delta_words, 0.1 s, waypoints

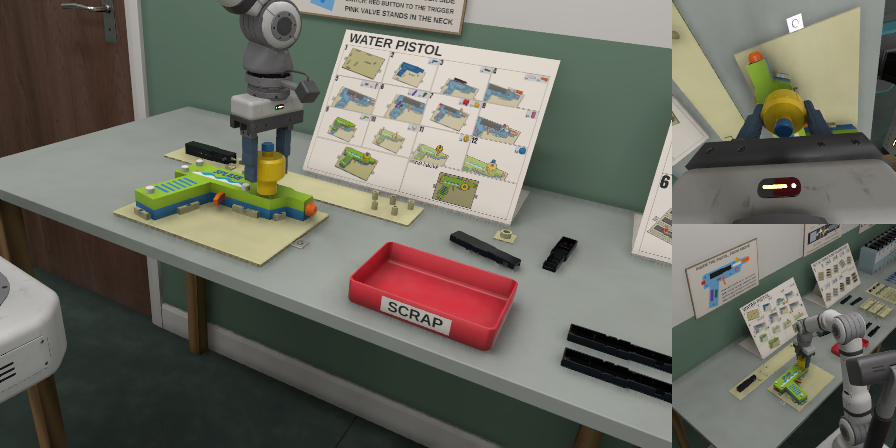R -88 319 830, -1 100 1, -65 0 -76, 56. Base. Camera 397, 3 44 90, 100 -8 0

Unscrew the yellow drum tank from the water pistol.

R right 4 ccw 52 tipright 2 close 12 B500500500
